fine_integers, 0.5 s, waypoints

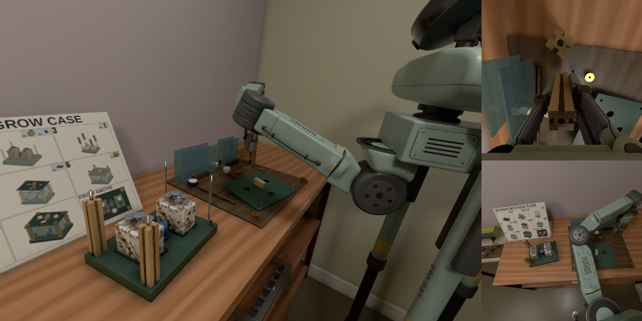R 652 -376 112, 0 0 -100, -99 14 -1, 22. Base. Camera 401 586 395, 27 -90 -34, -94 -32 11
65230,-37632,11169,-20547,23756,-97,2191,0,0,0

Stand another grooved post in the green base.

67437,-25937,17830,-23810,20453,-35,1111,-3,14,0
